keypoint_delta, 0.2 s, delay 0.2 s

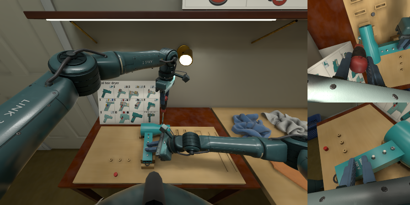R -25 476 258, -79 57 22, 26 0 96, 14. L 55 315 425, 0 100 0, -50 0 -87, 31. Base. Head 0 38. Camera 1290, 0 61 79, 100 0 0

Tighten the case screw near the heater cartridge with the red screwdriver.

R500501500500500500500500500 L499500500519499525481499475
